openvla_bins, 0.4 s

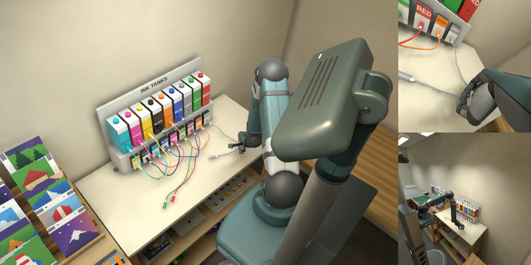R 193 80 1514, -5 68 73, 2 -73 68, 0, tips 18 37 106, 20 49 107, 7 45 63. Base. Camera 1197, 1 -68 -74

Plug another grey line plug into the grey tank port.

132 140 144 128 129 127 0 128 128 128 128 128 128 128 128 128 128 128 128
